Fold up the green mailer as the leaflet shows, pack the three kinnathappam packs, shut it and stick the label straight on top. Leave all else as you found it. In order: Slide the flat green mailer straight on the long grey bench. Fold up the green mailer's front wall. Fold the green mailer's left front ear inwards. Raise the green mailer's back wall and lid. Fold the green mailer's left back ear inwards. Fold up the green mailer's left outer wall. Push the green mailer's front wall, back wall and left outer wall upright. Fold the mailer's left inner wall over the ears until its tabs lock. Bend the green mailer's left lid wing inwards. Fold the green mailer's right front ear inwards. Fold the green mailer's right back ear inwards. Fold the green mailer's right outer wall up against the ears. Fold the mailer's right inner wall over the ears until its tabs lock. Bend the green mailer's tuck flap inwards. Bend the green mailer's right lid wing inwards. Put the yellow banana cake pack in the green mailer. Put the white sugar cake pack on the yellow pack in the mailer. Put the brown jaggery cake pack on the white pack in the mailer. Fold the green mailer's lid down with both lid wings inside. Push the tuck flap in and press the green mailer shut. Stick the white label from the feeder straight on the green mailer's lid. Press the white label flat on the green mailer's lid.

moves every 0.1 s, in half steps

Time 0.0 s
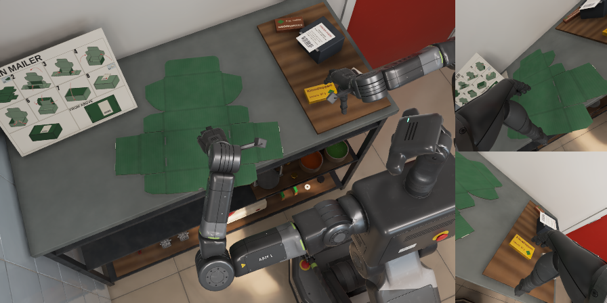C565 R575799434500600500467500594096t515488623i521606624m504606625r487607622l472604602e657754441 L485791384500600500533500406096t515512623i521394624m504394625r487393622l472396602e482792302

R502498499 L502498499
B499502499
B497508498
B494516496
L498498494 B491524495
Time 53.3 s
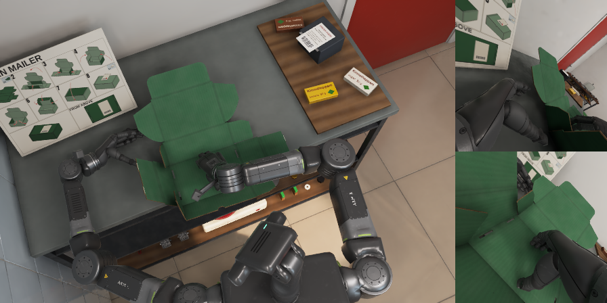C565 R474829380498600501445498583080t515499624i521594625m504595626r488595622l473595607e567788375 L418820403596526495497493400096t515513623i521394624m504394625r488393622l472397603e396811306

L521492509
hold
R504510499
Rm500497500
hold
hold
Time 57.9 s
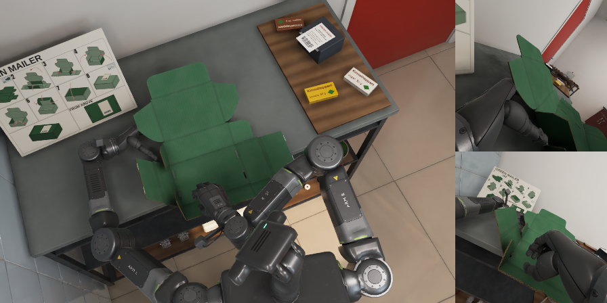C565 R468811351460588524466461586015t515532623i521561625m504562625r488564622l473566609e554773371 L433821409594526479477507403096t515513623i521394624m504394625r488393622l472397603e407814322

R488532445507500525500t500499500i500501500m500501500e449542487
R487542466505500519500t500504499i500497500m500499500e461566494
R489544497503500512500t499489504i500506502m500503502e485572500
R489542520e508570506
R486534535496500499500t499493502e520566507
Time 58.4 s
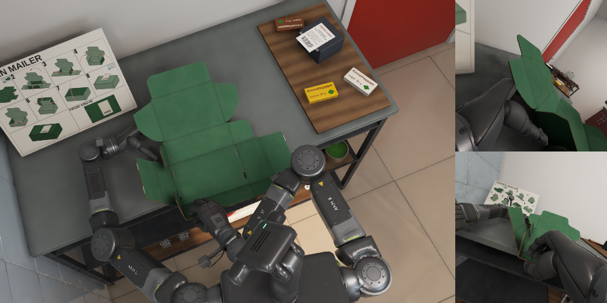C565 R464821345447581527472453584014t516533624i521562625m504563625r488564622l473566609e547787370 L433821409594526479477507403096t515513623i521394624m504394625r488393622l472397603e407814322

R483528536488500495500e525560508
R484510527478500494500
R492498517468500490500e520508507
R499490511462500487500e519482508
R501488510460500488500e519460509
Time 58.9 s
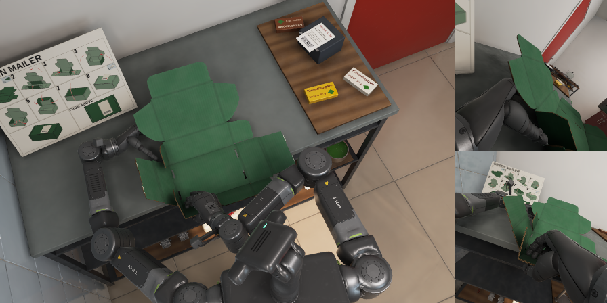C565 R461824350454588510469474592019t515530624i521563625m504563625r488564622l473566609e553794372 L433821409594526479477507403096t515513623i521394624m504394625r488393622l472397603e407814322

R499488513462500487500e519446508
R498488515462500487500t500501500e518440506
R496488516462500487500e519440503
R498490515460500488500e516444500
R498490515460500488500r500499499e512448497
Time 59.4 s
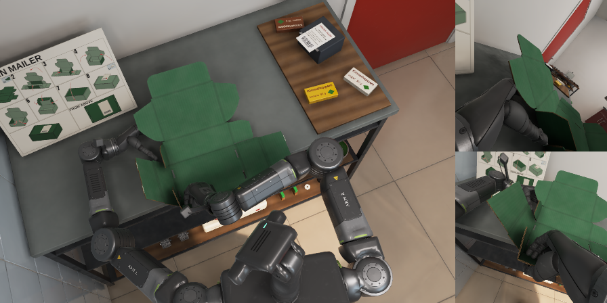C565 R460822353464591479469509594019t515529625i521563625m504564626r488565622l473566609e557779373 L433821409594526479477507403096t515513623i521394624m504394625r488393622l472397603e407814322

R498490515462500487500t501502500r500498499e507458496 L503498497500502500500
R496492516462500487500t501503500e497484497 L502498491500508500500
R496494518462500487500e496504499 L502496485500516500500
R496498518460500488500r500497499e487512499 L503494479500520500500
R496498518462500487500t501503499m500499499e484504496 L503494472500522500500
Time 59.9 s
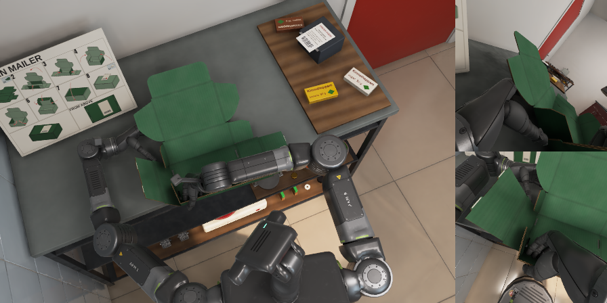C565 R459821357473582450471543586020t515529625i521563625m504564626r488565622l473566609e558775372 L433821406592526471469507405096t515513623i521394624m504394625r488393622l472397603e409812326

R497496513475500492500t500504499e484500496 L509492463
Rr500496499 L516490452499502502500
R502496501 L521490445497494503500e449516418
R501496502 L523486444494492502500e452506420
R501496504t501504499 L523486446489488499500
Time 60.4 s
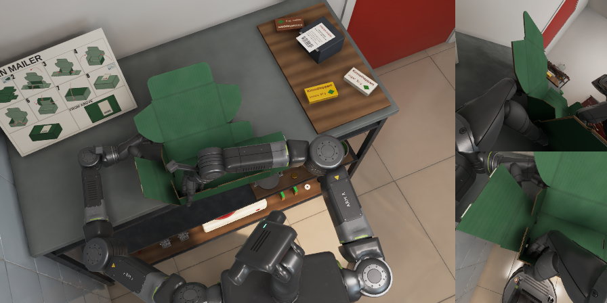C565 R458820358476578442473552581018t515530625i521563625m504563625r487564621l473566609e556775372 L436819395591526468466504406096t515513623i521394624m504393625r488393622l472397603e401814313

R502498506 L526490450487484499500
R502494506r500497500 L525488452489482499500
R501494504 L525490454489480499500
L522492459493482498500t500499500i501503501
R501498502m500500501 L519496464495486497500
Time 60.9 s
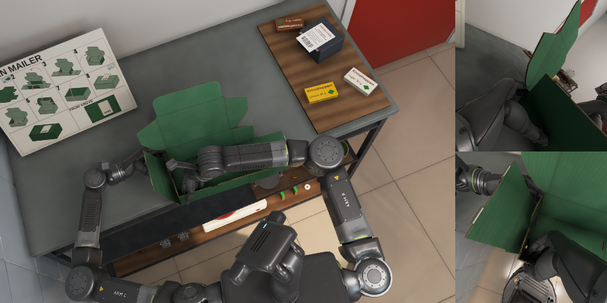C565 R458819359476578442473553581017t515531624i521563625m504563625r487562621l473566609e556775372 L442817385595523481481496402096t515513623i521391623m504393625r488393622l472397603e392811293

R501498502t500502500r500501500 L517498469498492499500i500505501
L515498471499496498500i499505502e495500466
R502496501r500502500 L511498480i499505502m500501501
Rt501502500 L506500490500500500500i499506502
Rr500501500 Lt501500500m500503501
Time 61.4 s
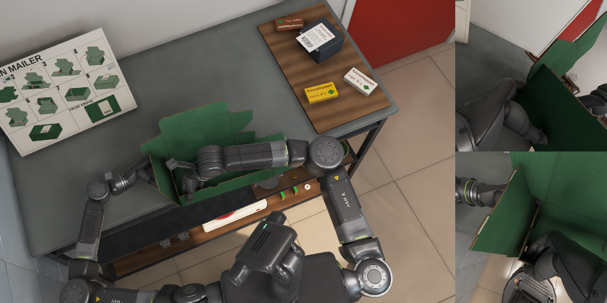C565 R458819360476578442473553581018t514530625i521563625m504563626r487563621l473566609e556775372 L444817380597521485486495401096t515512623i522392623m504392625r488393622l472397603e391810285

Li499507502
Li499507502m500503501
Rt502504499 Li499507502m500503501
Lt501499500i499508502m500504501
hold
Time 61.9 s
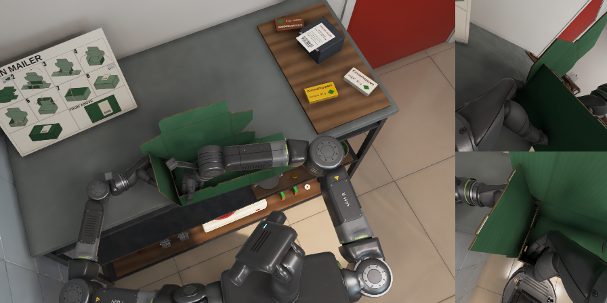C565 R458819360476578442473553581019t515529625i521563625m504563626r487563621l473566609e556775372 L444817380597521485486495401096t515512622i522393623m504393625r488393622l472397603e391810285

L505498497t501498500i499509502
Rt502505499 Lt501497500i498510503m500503500
Lt501496501i498512503
Li499514504m500503500
hold
Lt502496501
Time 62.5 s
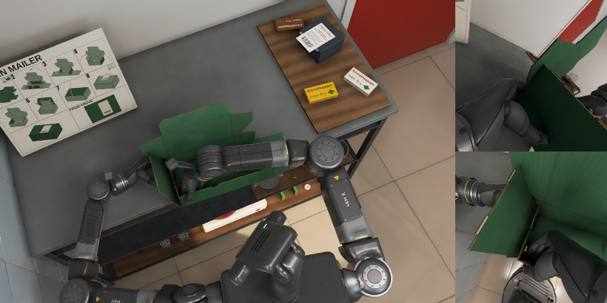C565 R458819360476578442473553581019t515530624i521563625m504563626r487563621l473566609e556775372 L444817380597521486486495401096t515512622i521395624m504394625r488393622l472397603e391810285

Rt501505499 Li499513503
hold
Lm500501501
Rt502506499
hold
hold
Lm501500500
hold
Rt502507499
hold
Lt502498501m500500499
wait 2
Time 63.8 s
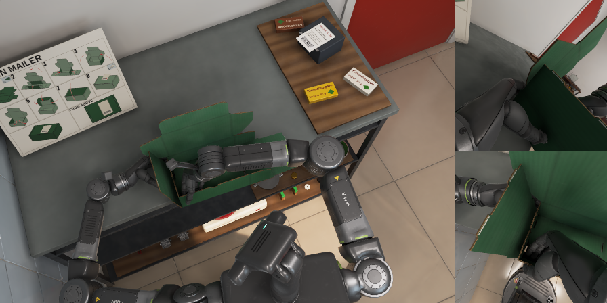C565 R458819360476578442473552581018t515530624i521563625m504563626r487563621l473566609e556775372 L444817380597521486486495401096t515510623i521396625m505394625r488393622l472397603e391810285

Lm499499500
hold
Lt502498500
hold
R501498502500500500500t502505499i500502500m500502500r500502500l500502500
R500496506511500503500t501498499i500508500m500507499r500508500l500507500 L506500492
R499496513525500508500t501491500i500513501m500513500r500511500l500512500 L508500490t502498501
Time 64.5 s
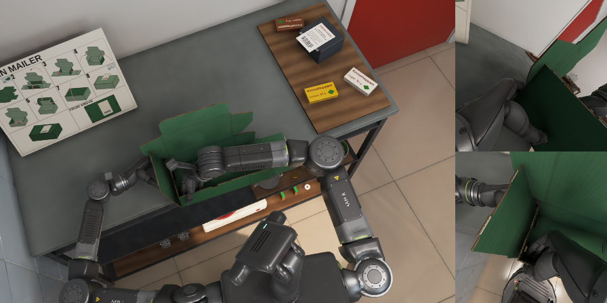C565 R458819360476578442473552581020t515530624i521564625m504564626r487565621l473567609e556775372 L444817380597521486486495401096t516510623i521396625m504393625r488393622l472397603e391810285

R499494513536500511500t502484500i500516500m500516500r500515500l500515500
R500494508538500513500t502480499i500517500m500518500r500517500l500517499
R501492504538500513500t502477499i500517500m500517500r500519500l500514498 Lt500498500
R502492501538500513500t502474498i500517500m500517500r500517500l500512497
R502490499538500513500t501479497i500512500m500512500r500513500l500508497
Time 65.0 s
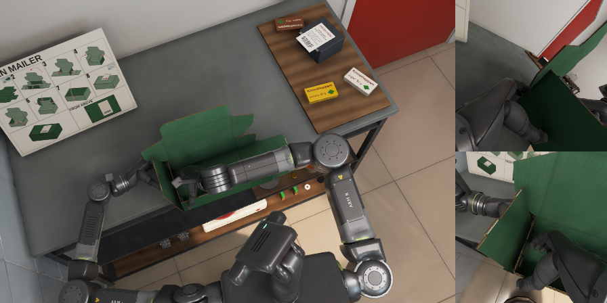C565 R457819363467590471469519593084t517494624i521593626m504592626r487593622l472592608e559769371 L445817379597521485486495401095t516509623i521404627m504393625r488393622l472397603e391810284

R502490499538500513500l500506498e495494497 Lt500498501
R501492498538500513500t500498499l500504498e492510500
R501492498538500513500t499503501e491528504 Li499504501
R501492498540500512500t498506502e486532504 Lt500499500
R501492498540502512500t498508503e487538506 Li500503500
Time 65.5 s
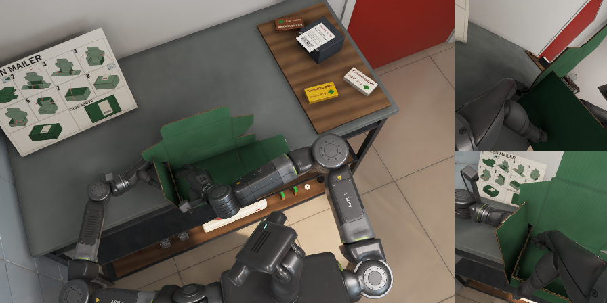C565 R456816364457590501469484594096t517483621i521599626m504599625r487600622l472599605e558771372 L444817379597521485485495401095t516508624i520404627m504393625r488393622l472397603e391810285

R503492495538500513500t498510503l500501500e485548504 Li500502500
R503492495538500513500t498510503e487556506
R503490495538500513500t498509502e486562504 Lt499500500
R505490495540502512500t498509502e484564500
R505492495541502514500t498510502e485566498
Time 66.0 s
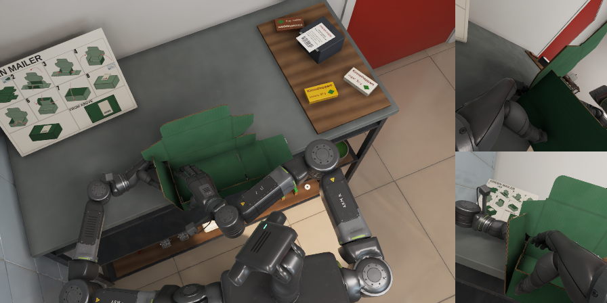C565 R456814364448581527472454584095t516489623i521599626m504599625r487600622l472600605e555784372 L444817379597521485485495401095t516508623i521402626m504393625r488393622l472397603e391810285

R505492495541502514500t498510502e487566497 Lt500501500
R505492495540500512500t498510502e490564494 Lt500503500
R505492495540502512500t498510502e492564494 Lt500504500
R506492492540502512500t497510502e494562491
R506494490541502514500t497511502e495562489 L503498495i500509502
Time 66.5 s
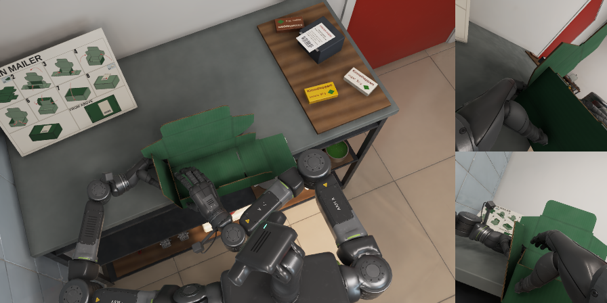C565 R457811362440560553479424562092t516492624i521599626m504599625r487600622l472600605e553799371 L444817379597521485486495401096t515512623i521398625m504393625r488393622l472397603e391810285

R506492490543502514500e499560488
R506494490543502514500t496511501e503562487 Li499511502
R508496490542502512500e507562486 Li499512503
R508498490540502512500t496512501e510560485
R505500488543500505500t495511501e513554486
